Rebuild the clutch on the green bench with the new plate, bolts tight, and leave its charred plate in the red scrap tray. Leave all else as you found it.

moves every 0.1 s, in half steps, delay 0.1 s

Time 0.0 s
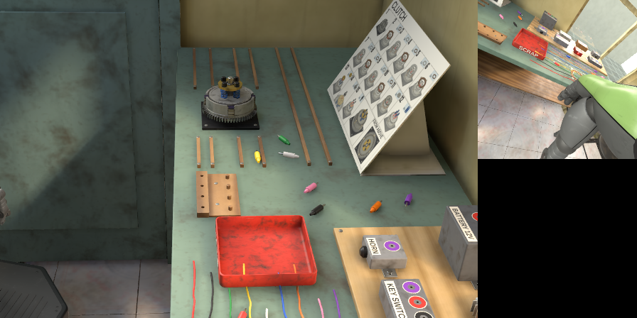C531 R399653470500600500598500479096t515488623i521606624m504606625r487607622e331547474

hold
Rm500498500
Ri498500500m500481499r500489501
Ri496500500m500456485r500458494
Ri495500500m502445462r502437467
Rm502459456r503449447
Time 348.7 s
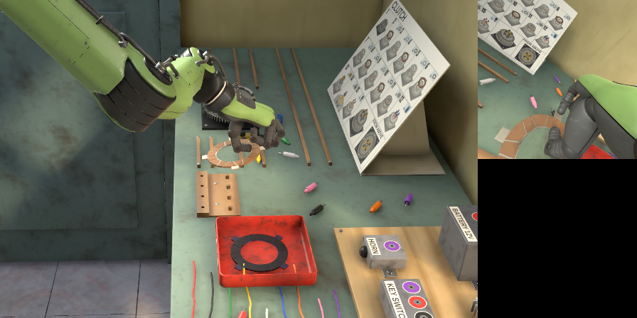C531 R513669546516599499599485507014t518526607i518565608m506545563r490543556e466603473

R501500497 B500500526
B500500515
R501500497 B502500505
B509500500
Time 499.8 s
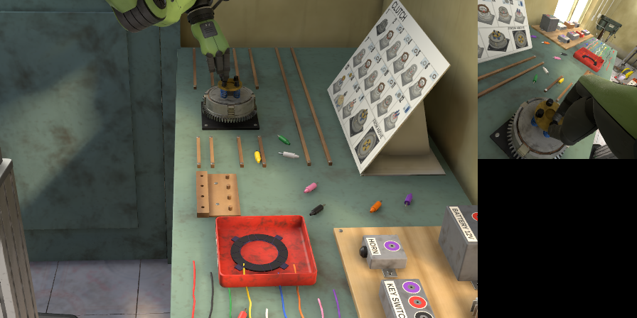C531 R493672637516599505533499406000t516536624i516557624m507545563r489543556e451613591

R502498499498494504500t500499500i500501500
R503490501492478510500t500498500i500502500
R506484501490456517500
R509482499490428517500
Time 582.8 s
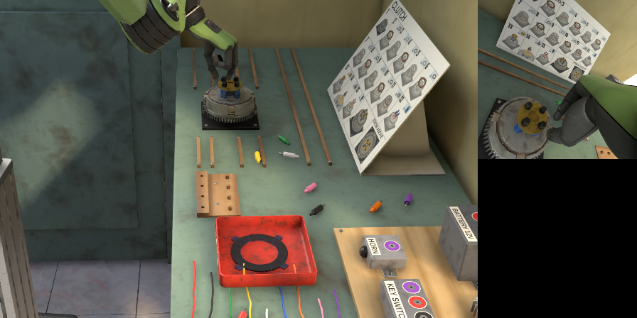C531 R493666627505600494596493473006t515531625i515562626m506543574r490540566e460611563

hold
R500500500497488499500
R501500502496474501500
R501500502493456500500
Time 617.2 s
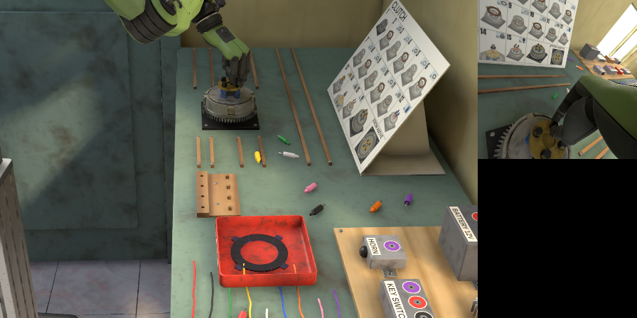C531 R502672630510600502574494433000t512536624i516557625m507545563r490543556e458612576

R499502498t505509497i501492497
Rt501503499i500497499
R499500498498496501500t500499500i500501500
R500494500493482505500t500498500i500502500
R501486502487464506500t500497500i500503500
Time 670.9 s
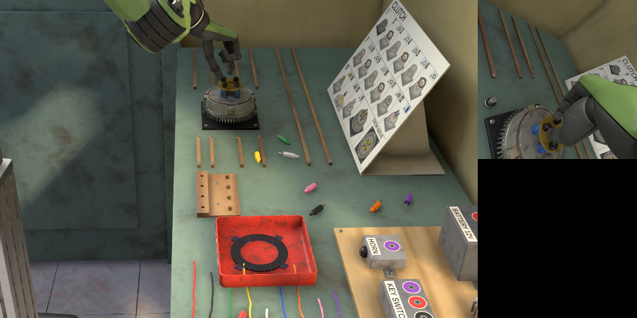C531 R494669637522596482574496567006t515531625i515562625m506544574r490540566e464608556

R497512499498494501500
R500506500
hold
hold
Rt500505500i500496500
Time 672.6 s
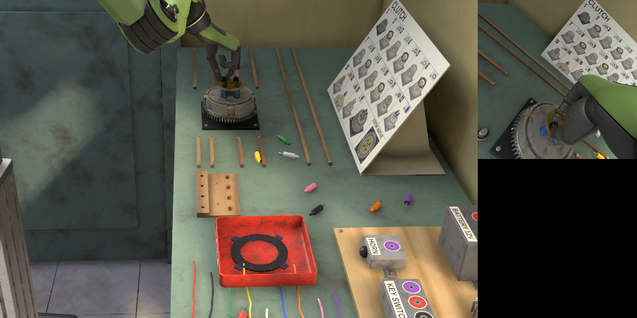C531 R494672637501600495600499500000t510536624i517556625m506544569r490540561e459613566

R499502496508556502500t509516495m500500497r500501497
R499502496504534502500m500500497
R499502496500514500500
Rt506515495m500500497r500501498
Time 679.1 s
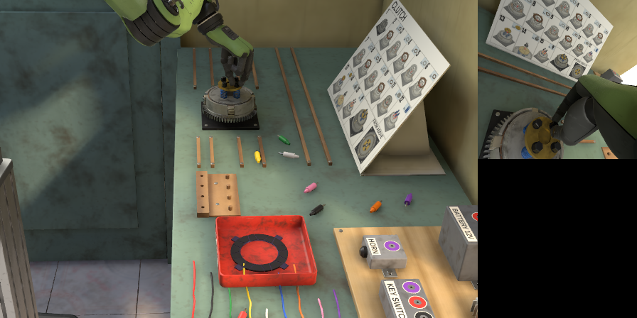C531 R502672630503600492593495463000t511537623i516556625m507545563r490542556e460612572

Ri501486494
Rt507512496i501489496
Rt502504499i500496499
R500498500498494501500t500499500i501500500
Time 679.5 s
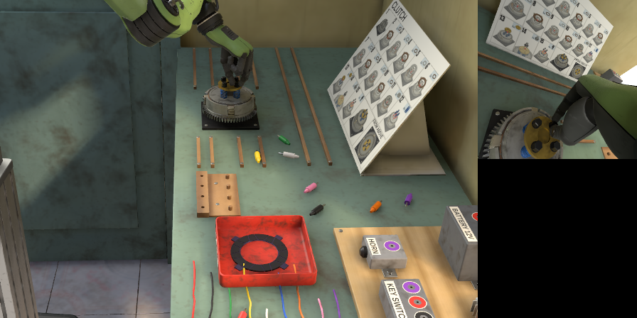C531 R502672630503600492593495464000t513537623i517557625m507545563r490543555e460612572

R500492500492478503500t500498500i500502500
R501486502485456503500t500497500i500503500
R497482502478428503500i500502500
R488484504474404501500t501498500i499502500m500499503r500499503
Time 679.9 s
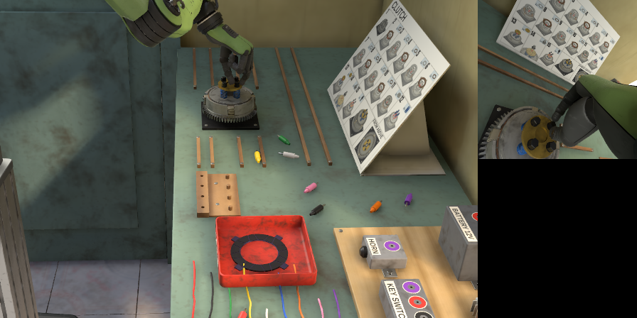C531 R502670630503599487598494479003t512534624i517559625m507545563r490543555e461611570

R477490502476392497500t502498500m500498507r500498506
R470498502481390494500t502499501i498501500m500498507r500498508
R467502498483390490500m500498505r500498506
R469502497486390487500m500499503r500499504
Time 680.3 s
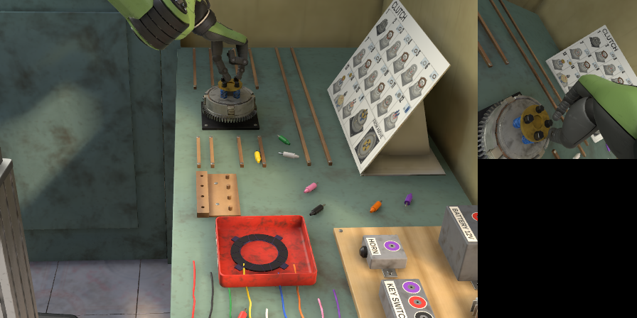C531 R499668630519595477586495550005t514532624i516561625m507543569r490541561e466606556

R472508495488390486500t501500500m500500502r500500503
R478516493491394487500m500500502
R487520495494412487500
R494520495498436490500m500501502
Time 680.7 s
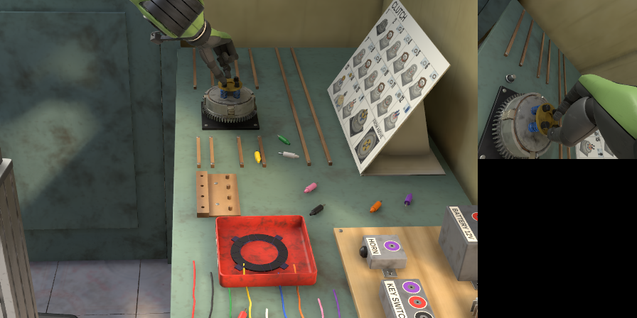C531 R494669630542591493526496597005t515532624i515562625m507542572r490540566e473594543

R498512497499466496500
hold
R500500500500498500500
hold
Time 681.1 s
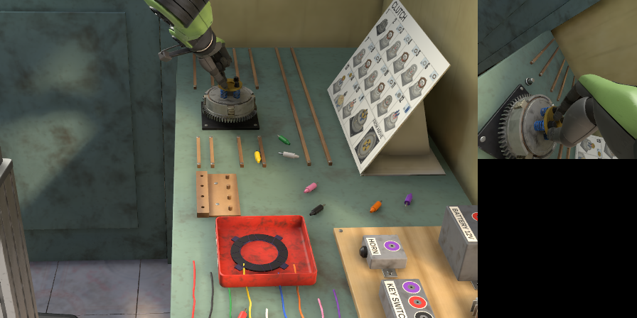C531 R494671630546589505495497600005t515532624i515562625m507543574r490540566e475590541

hold
Rt500504500i500496500
R503500501t500505500
R503500501500502500500t500503500
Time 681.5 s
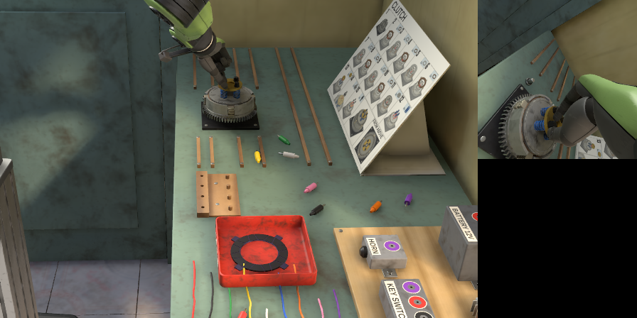C531 R494672630546589505495497600003t515534624i516560626m507543574r490540566e475590541

R501500502500504500500t501508497i502492497m500500499r500500499
R498500501499512503500t502516494i503485494m500500497r500500497
R499500503501522504500t502520492i503481492
R499500503503538508500t503523490i504478490m500500497r500500497
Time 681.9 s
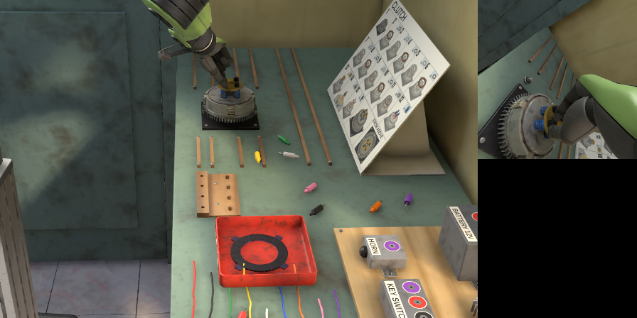C531 R494672630546589502501497600000t515536624i516557625m507543572r490540564e475591541

R501500504502550510500t503525489i504477489m500500497r500500497
R502500503502556510500m500500497
R502500503502556510500i504478490m500500497r500500497
R502502503505556511500t506523490i503479490m500500497r500501497
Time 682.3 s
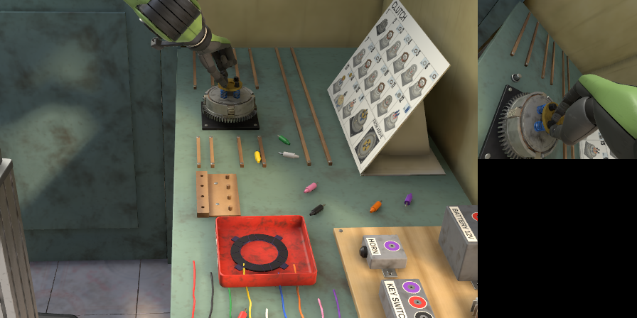C531 R494671630536592488540496591000t511539623i518556625m507543568r490540560e470599545

R504502502505556511500t509520492m500500497
R506502501505556511500t511518493i503481491m500500497r500501497
R506502498507556510500t508517494r500501498
R507506495508552509500t508513495i503486494m500501498
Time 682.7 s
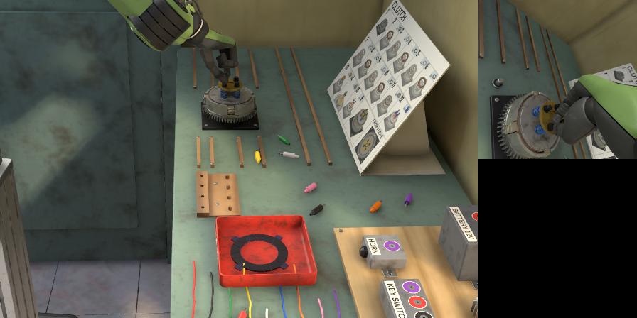C531 R494671630525595481569496572000t509543621i517552623m507544565r490542557e466604549

R504506495507546507500t508513495r500501499
R502506496503530505500r500501499
Ri499488494m500501499
Rt510510496i499489495
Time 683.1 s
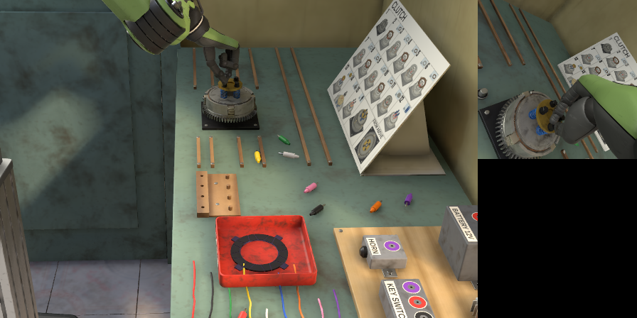C531 R494671630515597480586497551000t508544621i520551623m507545563r490543556e464608554

Rt509509497
R500506493i501491496
Rt509505499i500496498m500500502r500499502
R500504493500500500500t508495502i499504501m500498507r500499505
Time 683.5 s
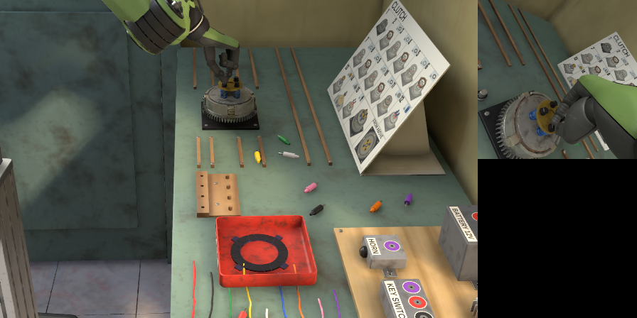C531 R494671631515597480586497551000t507544621i517550622m507545562r490543556e464608555

R500498493t507489503i498511503r500498509
R501492494499502498500t508487503i498512503m499499508r500498508
R506488501501504497500t507487503i498511502r500499505
R510484510502506499500t503494502i499504501m500500504
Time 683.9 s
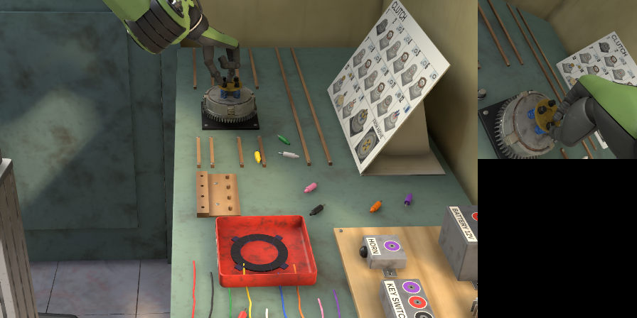C531 R495670630516597480587496549006t515532624i515562625m506543572r490540565e464607554

R515488519502508499500t500499500i500500501m500500502r500500501
R520496525500508500500t499502500i500498500
R524498527500508500500
R523500526501508502500
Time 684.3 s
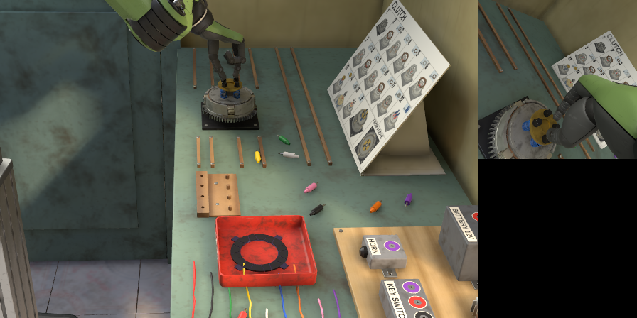C531 R498668635515597480590495544006t515531624i515562626m506543574r490540566e464609560

R521504520501506502500
R515510514501506502500
R509514506502506503500
R503516501
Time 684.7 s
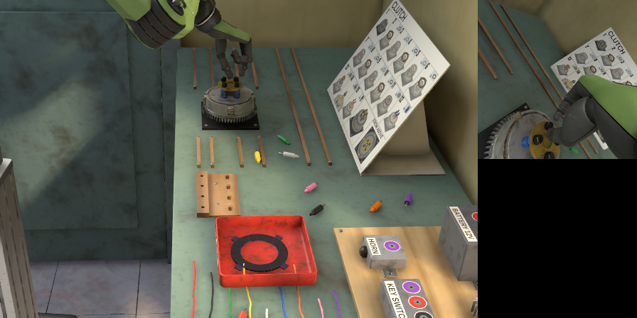C531 R501670638513597480592496540006t515531625i515562625m506543574r490540566e463609564

R499512498501502502500
R499504498
hold
hold
hold
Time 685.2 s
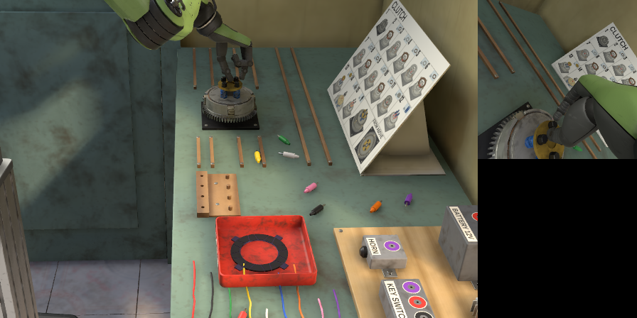C531 R501672638511597480592497539006t515531625i515562625m506543574r490540566e462610565

R500498500t500504500i501496500
Rt500505500i501495500
Rt500505500
R500498500502502499500t501508498i501493498m500500499r500500499
R502500499504512502500t501515494i502486494m500500497r500500497
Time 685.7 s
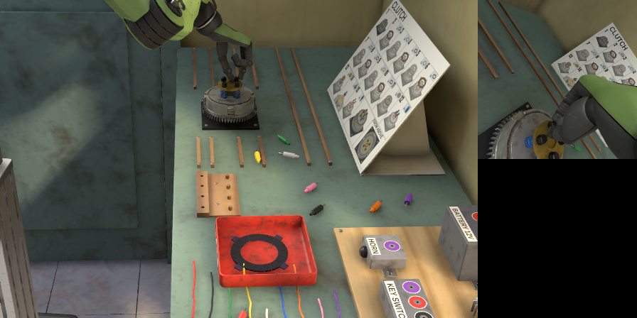C531 R501671638511597480592497539001t515535625i516558626m506543574r490540566e462610565

R502500499507522503500t501517493i502484493
R502500499509536503500t501515494i502487494m500500497r500500497
R502500499512548504500t503520493i503483493m500500497r500500497
R501500497514554503500t505523491i504480491m500500497
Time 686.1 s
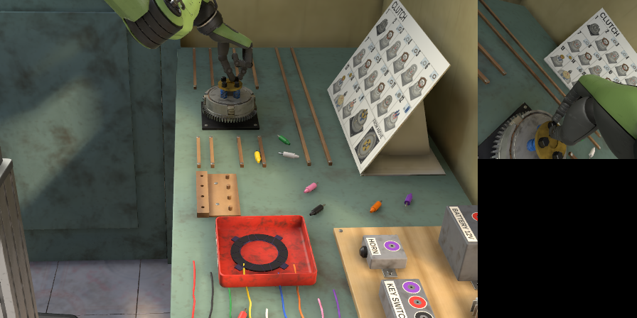C531 R502672638506599484598497520000t513536624i516556624m506544571r490540563e461611567

R501500497514554503500t506525490i504478490m500500497r500500497
R501500494513554501500m500500497r500501497
R501500494512552499500t508523491i504479491m500500497
R499500496509550499500t508522492i502481492m500500497r500501497
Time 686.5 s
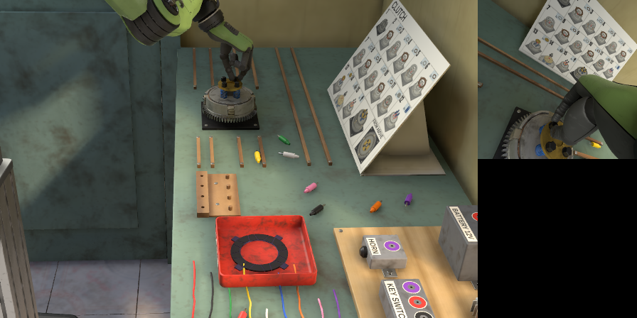C531 R502672638500600493598498481000t511536624i517555625m506544567r490541559e459612573

R498500497507544500500t509521492i502483493m500500497r500501498
R499500498504526499500t509519493i499485493m500501498r500501498
Rt509515495i495486494m500501498r500501499
Rt511513496i500488495r500501499
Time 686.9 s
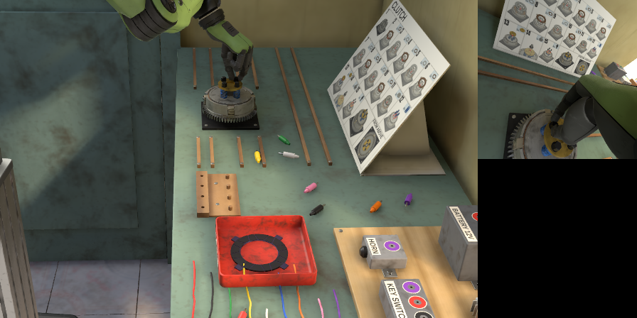C531 R502672638500600498590499457000t509537624i516555625m506545563r490542556e458612579

Rt513513496i502490497
Rt509510498i501493498
Rt502504499i499497499
R499498498t498500500i499500500
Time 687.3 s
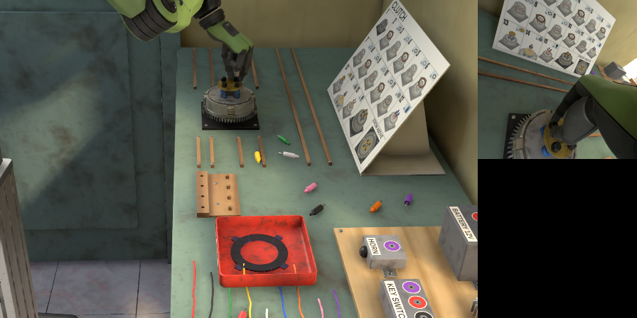C531 R502672638500600498590499457000t511536624i517556626m506545563r490543556e458612579

R499492498497490499500t498498499i499501499
R499486498494480499500t500497499i500502499
R495482496494468499500t500497500i500502499
R490484492492458498500t501497500m500500502r500499502
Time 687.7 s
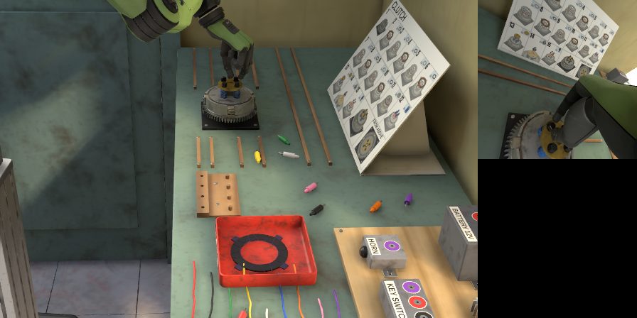C531 R502670637500600495594498466003t509534623i516558625m506545563r490543556e459612577

R483490485489454498500t503498501i499502501r500498506
R478496479489454498500t504499501i499502501m500499507r500497507
R476500475489454498500t504500500m500499504r500498506
R474502477487454499500t503500500m500499507r500499505
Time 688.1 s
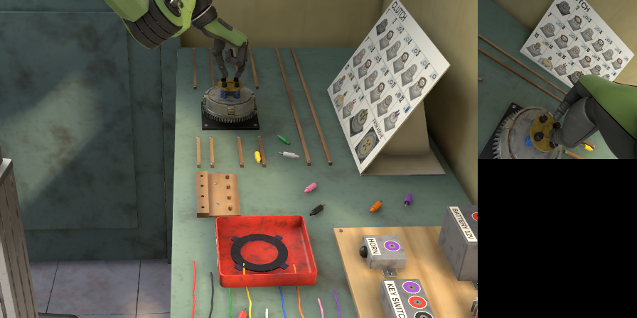C531 R498668634505599489600495498007t513531624i515562626m507544567r490540562e461611567

R477506482487454499500m500500505r500500503
R485512489488456501500m500500505
R492518496491464501500
R497518499494474502500
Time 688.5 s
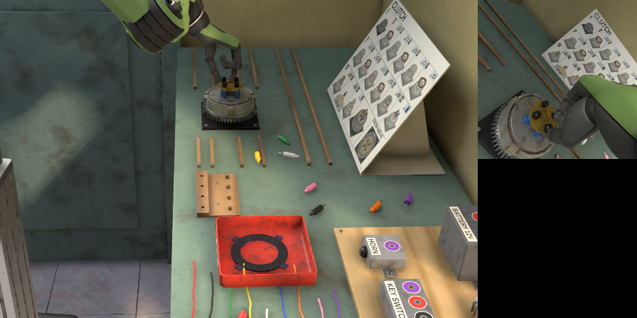C531 R495670630510598482595496532006t515531624i515562626m507543574r490540565e463609557

R498512501497486499500
R498506501r500500501
R497502499500500500500
hold
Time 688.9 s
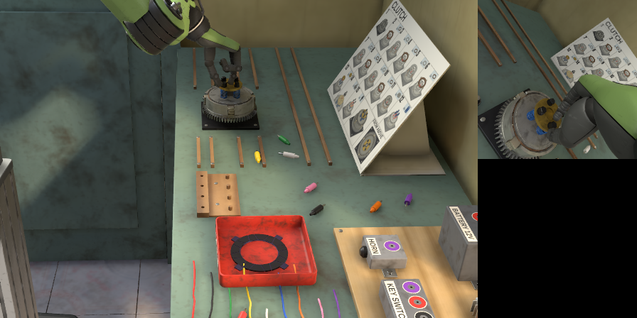C531 R494672630511598481592497538006t515531624i515562626m507543574r490540566e463609556

Rt500504500i500495500
hold
R498498501t500504500
Rt500501500i500497499
R500498500500502500500t501507498i502490497m500500499r500500498
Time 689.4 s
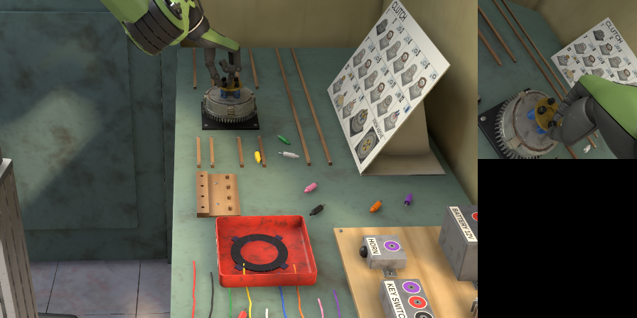C531 R494671630511598481592497538001t515534624i516558626m507543574r490540566e463609556

R500500500503510501500t502515495i503483494m500500497r500500497
R500500500506522501500t502517494i503482493r500500497
R499500498509536503500m500500497r500500497
R501500497511548502500t502515495i503484494m500500497r500500497
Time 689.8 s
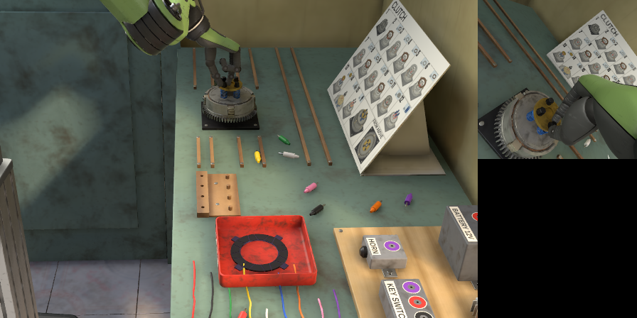C531 R495671630508598483596497528000t514536624i516556625m507544571r490540563e462610557

R501500497513554501500t503513495i502485494m500500497r500500497
R499500496514554500500t504512496i502486495m500500497r500500497
R499500496514554500500i502488496m500500497r500501497
R498500494513554498500t506511497m500500497r500501497
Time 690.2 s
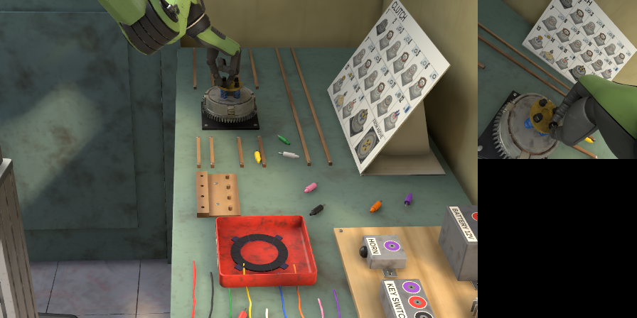C531 R495672630503600491600497491000t512536624i516556626m507544568r490540559e460612562

R497500495512550496500i502489496m500500497
R498502497509542496500t507510497m500500497r500501498
R498502497506526498500t506509497i501490496m500501498
Rt507508498i501491497r500501499
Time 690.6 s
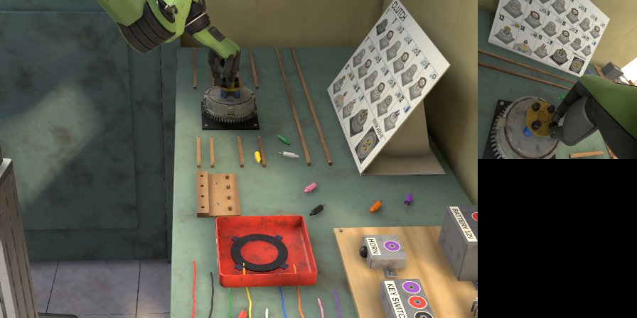C531 R495672630503600498591496459000t512536624i517556626m507544564r490542557e458613567

R499500498500502500500t507509498i501490497m500501499r500501499
Rt507512497i502487496
Rt505510497i501490496
Rt501503499i500497499
Rt500499500i500501500m500500501r500499501
Rt500498500i500502500
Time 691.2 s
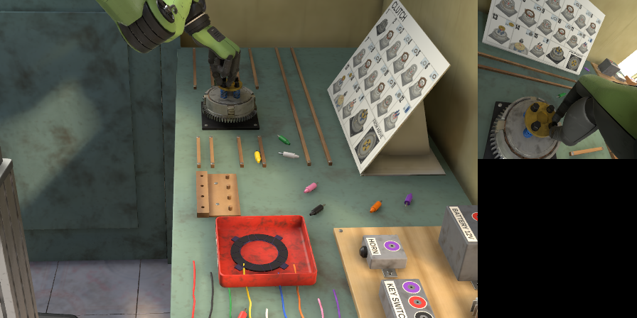C531 R495672629503600499590496457001t512535624i516557626m507545563r490543555e458613568

Rt501496500i500503500
hold
Rt500499500i500502500
hold
Ri500502500
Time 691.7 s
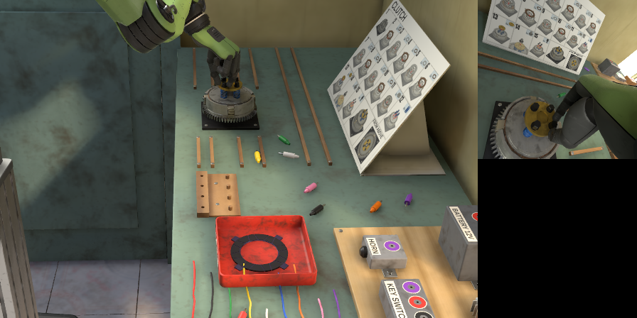C531 R494672629503600499590496457006t513532624i516560626m507545564r490542556e458613568

R500496500t500501500i499502500
R498490501
R498480501501500497500t501500500i500502500m500499503r500499503
R500476500i500501500m500498504r500499505
R498478497496494498500t502499501m500497505r500499505
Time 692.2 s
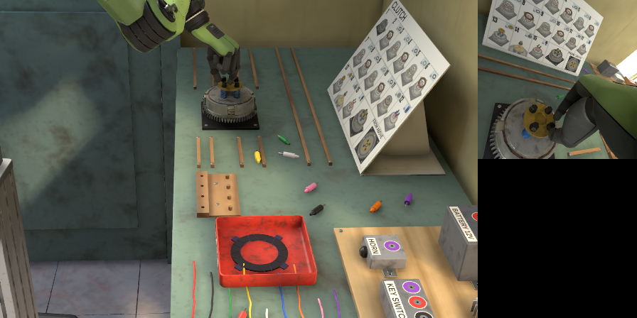C531 R494669630505600499590495457006t513532624i516562626m507544565r490541558e458613568

R495484493494486499500i500499500m500498504r500499506
R493492490493478500500m500499504
R493496490493476500500t501500500r500500503
R494498492496484501500m499500502r500500502
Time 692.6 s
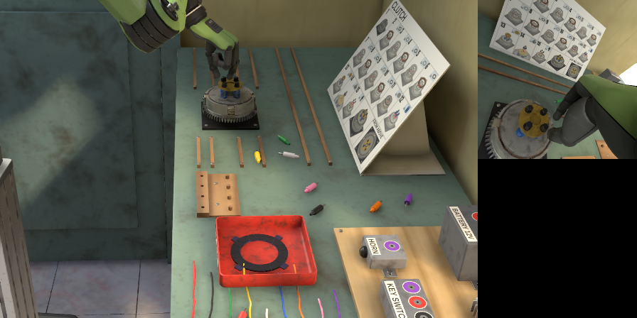C531 R493666628505600495594494468005t515531625i516562626m507542571r490540565e460612565

Rm499501502
R498502501498498501500
hold
Rm500501502
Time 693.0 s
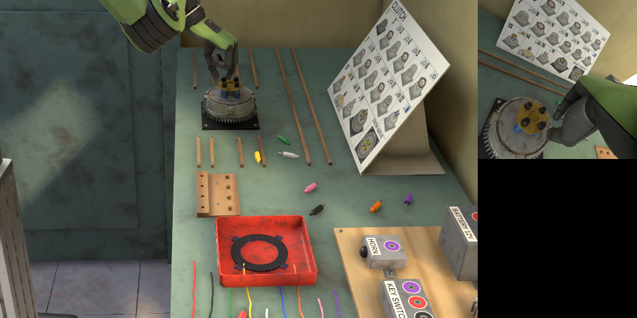C531 R493666627505600494596493473006t515532625i516562626m506543573r490540566e460611563

R498500501t500498500i499502500
R495500511501492502500
R493500525502480503500
R488500542502466506500
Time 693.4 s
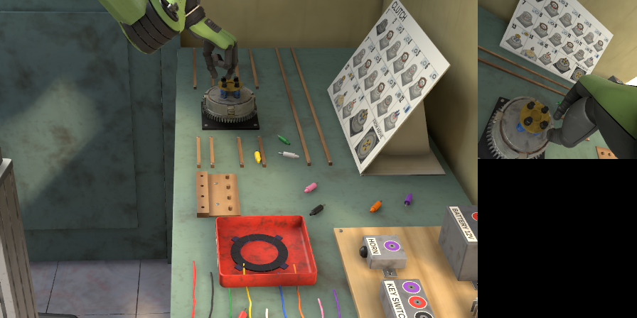C531 R492666629504600494597494477008t515530625i515563626m506543574r490540566e460612563

R482502559503456508500
R477502572505446507500
R474504581505438504500
R474514574504440502500
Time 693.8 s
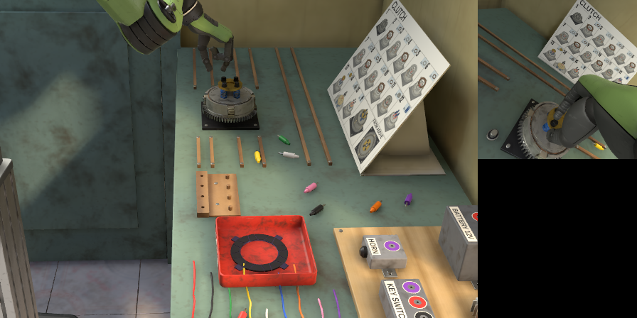C531 R488667644501600498599499516009t515530625i515564626m506543574r490540566e458613566

R477526562503444501500
R484544547503448498500
R488560535503452498500
R492568523502458496500
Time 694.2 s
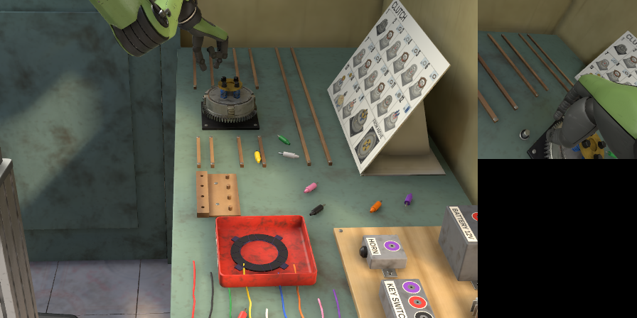C531 R485673654502600499588499548009t515530625i515564626m506543574r490540566e455615568

R491564516502462496500
R494552509502472496500
R496538508502480496500
R498520504
